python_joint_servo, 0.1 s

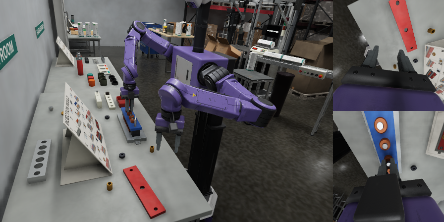R joints 123 11 52 105 -43 -67 2, 428 -14 106, 0 -1 -100, 100 0 0, 12. L joints 150 98 41 112 -47 -128 -56, 401 469 179, 0 0 -100, 88 -48 0, 54. Torso joints 780. Base. Camera 677 1049 635, -37 -82 -44, -93 37 8
right.servo_j([2.150, 0.196, 0.911, 1.836, -0.753, -1.161, 0.037])
right.gripper.move(0.012)
left.servo_j([2.619, 1.712, 0.717, 1.953, -0.817, -2.239, -0.977])
left.gripper.move(0.054)
torso.move(0.780)
base.move(0.000, 0.000, 0.000)

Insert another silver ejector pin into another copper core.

right.servo_j([2.139, 0.190, 0.902, 1.833, -0.768, -1.145, 0.037])
right.gripper.move(0.000)
base.move(0.000, 0.000, -0.001)
